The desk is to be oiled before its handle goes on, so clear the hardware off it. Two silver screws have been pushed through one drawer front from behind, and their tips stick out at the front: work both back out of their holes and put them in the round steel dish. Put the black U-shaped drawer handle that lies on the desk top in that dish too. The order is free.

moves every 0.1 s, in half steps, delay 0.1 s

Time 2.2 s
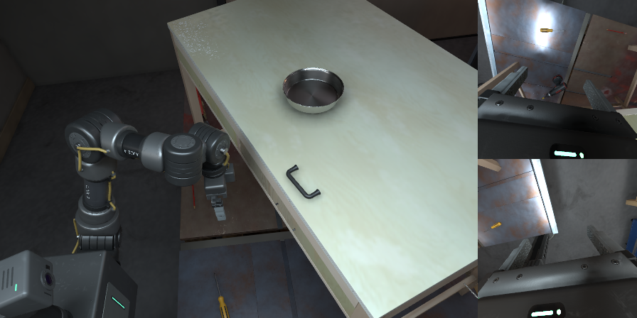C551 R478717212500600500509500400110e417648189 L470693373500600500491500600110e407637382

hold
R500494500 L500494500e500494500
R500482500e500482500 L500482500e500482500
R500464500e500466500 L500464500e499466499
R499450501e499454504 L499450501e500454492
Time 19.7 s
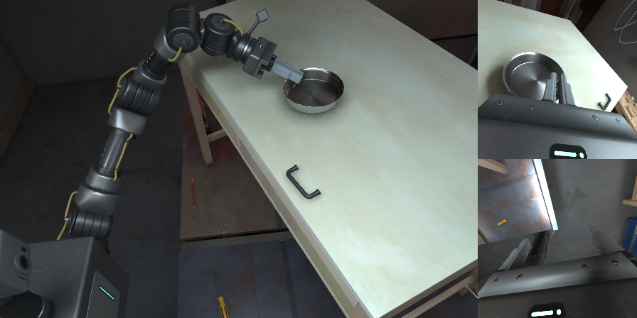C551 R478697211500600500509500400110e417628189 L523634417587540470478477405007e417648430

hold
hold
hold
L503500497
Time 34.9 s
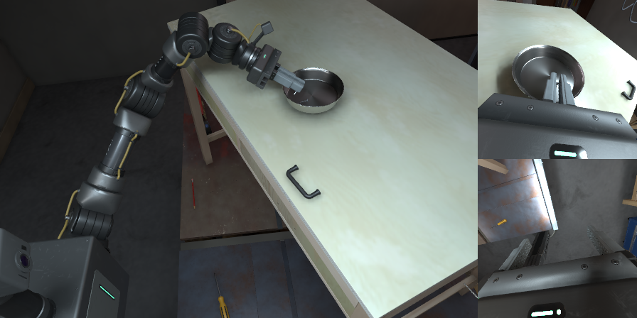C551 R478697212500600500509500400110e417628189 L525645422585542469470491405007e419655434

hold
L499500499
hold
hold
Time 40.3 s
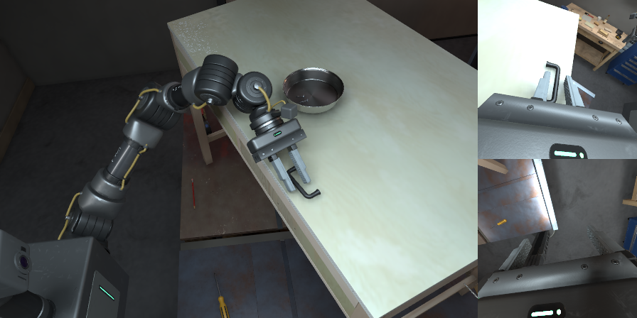C551 R478697211500600500509500400110e417628189 L517654353542557429414500450028e434649416

hold
L499500501500500500472
hold
hold
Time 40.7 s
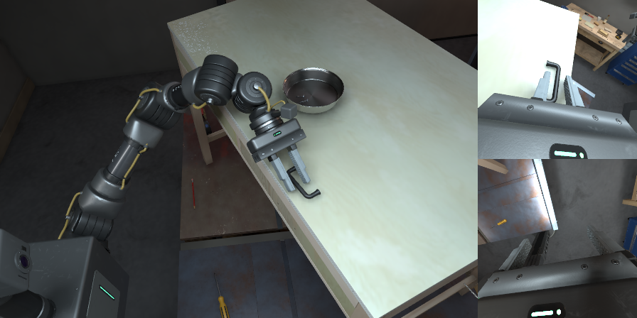C551 R478697212500600500509500400110e417628189 L517654354542557429414500450026e433649416

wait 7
L501502501
hold
hold
hold
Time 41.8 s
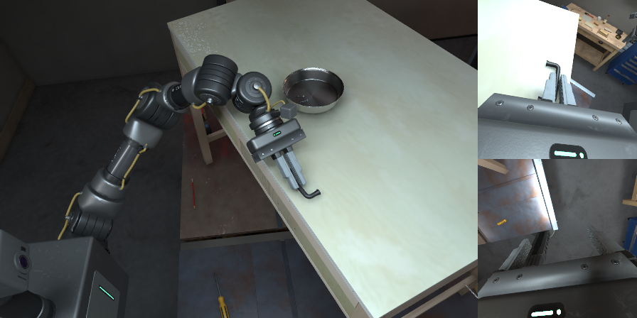C551 R478697212500600500509500400110e417628189 L517654354542557429414500450009e433649416

L497488506
L496470510
L493446521500498500500
L496434535500494500500
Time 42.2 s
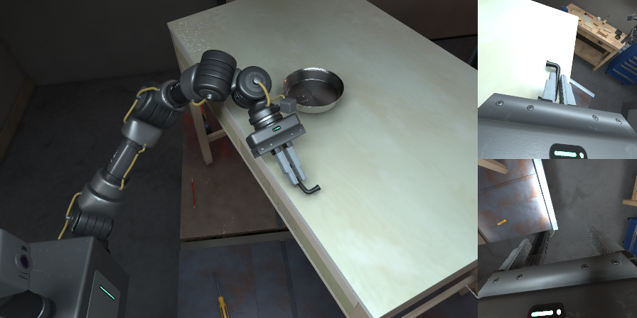C551 R478697212500600500509500400110e417628189 L516649356542557429414500449009e432645413

L506442568499484499500
L522460597497474497500
L534476620494468497500
L536480631493466496500
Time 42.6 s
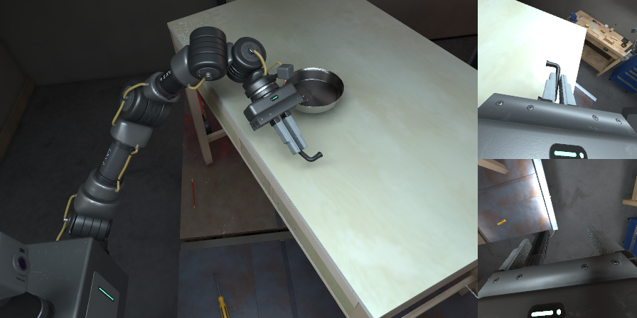C551 R478697211500600500509500400110e417628189 L520639373553555435422499437009e429639409

L535486633494466494500
L531488631496464496500
L528492626497464494500e508504500
L525494626497466494500e514510500
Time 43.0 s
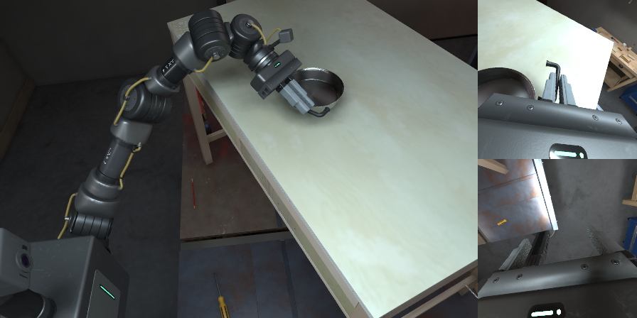C551 R478697212500600500509500400110e417628189 L526637400569550448440499420009e428639410

L524500619500468494500e514514503
L521504613501470496500
L516506586500478497500
L510504558500486497500
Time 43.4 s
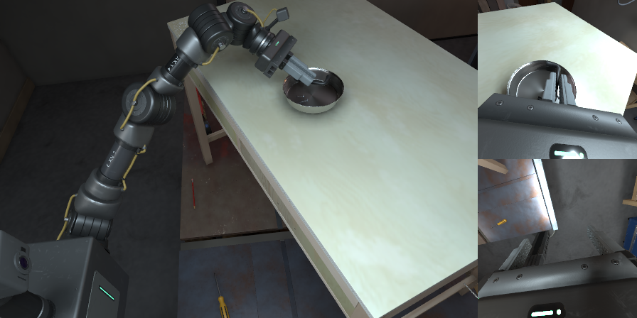C551 R478697212500600500509500400110e417628189 L530637422579548462456500410009e431642411

L504500527
L500498506
hold
hold
